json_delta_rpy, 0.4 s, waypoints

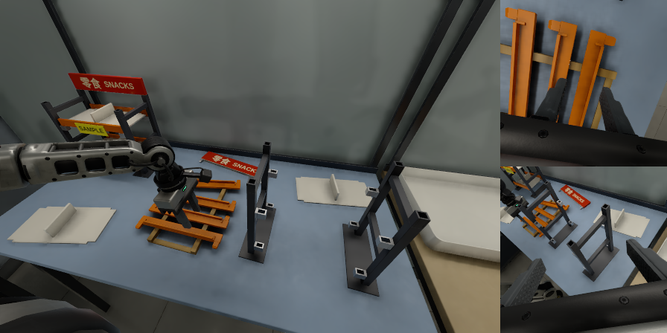R 411 -254 379, 39 73 -56, 85 -52 -8, 110. L 363 323 90, 4 -18 -98, -98 -18 0, 46. Base. Head 24 39. Camera 118 35 547, 70 32 -63, 41 -91 0

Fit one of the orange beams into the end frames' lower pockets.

{"right": {"position": {"x": 1.4, "y": 1.7, "z": 0.0}, "rotation": {"roll": 0.2, "pitch": 0.7, "yaw": -0.5}}, "left": {"position": {"x": -7.2, "y": 9.2, "z": -28.0}, "rotation": {"roll": 0.1, "pitch": 0.0, "yaw": -0.6}}}
